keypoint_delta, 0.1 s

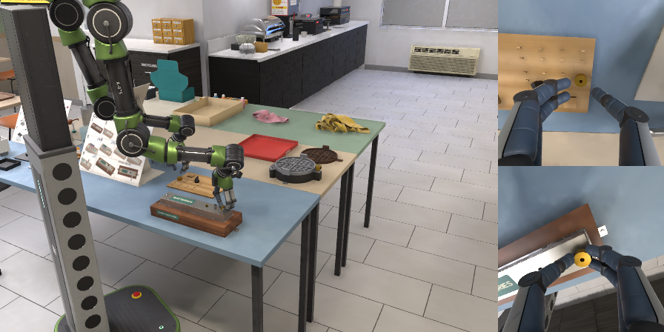R -110 810 1471, 0 100 0, 65 0 -76, 16, tips 0 -17 145, 12 15 146, -12 17 145. L -346 833 1888, 0 100 0, -84 0 54, 30, tips 0 24 145, 12 -23 147, -12 -23 147. Base. Camera 902, -1 40 92, 100 2 0

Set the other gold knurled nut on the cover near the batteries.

R500501500510501488490501511t500508497i500494498m500493497 L499504502496499501504499497t500500500i500500500m500500500 B500500500
